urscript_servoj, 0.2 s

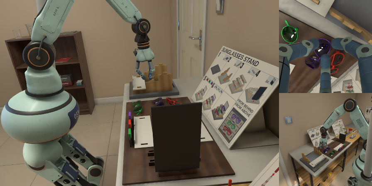R joints -16 22 112 -6 35 20, 435 123 133, 6 -1 -100, 100 1 6, 25, tips 0 -21 147, 18 10 147, -18 10 147. Torso joints 276. Base. Camera 386 -872 473, 0 92 -40, 100 -3 -9
servoj([-0.2801, 0.3786, 1.9556, -0.1060, 0.6181, 0.3480])
rq_move(211)
set_thumb([0.000, -0.021, 0.147])
set_index([0.018, 0.010, 0.147])
set_middle([-0.018, 0.010, 0.147])
set_torso([0.276])
set_base([0.000, 0.000, 0.0000])

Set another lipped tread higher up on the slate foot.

servoj([-0.1475, 0.4312, 1.8981, -0.0695, 0.6239, 0.1919])
set_thumb([0.000, -0.021, 0.146])
set_index([0.017, 0.010, 0.147])
set_middle([-0.017, 0.010, 0.146])
set_base([0.000, 0.000, -0.0001])
